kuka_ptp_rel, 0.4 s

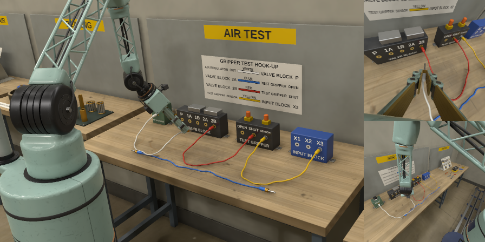R joints -24 55 117 66 -32 -14, 803 169 109, 49 -31 -82, -51 -86 2, 12. Torso joints 321. Base. Camera -595 -1039 909, 70 60 -38, 62 -78 -10

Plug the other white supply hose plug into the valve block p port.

PTP_REL {A1 -1.03, A2 0.78, A3 -3.03, A4 -14.18, A5 3.38, A6 -0.87}
GRIP(0.0)
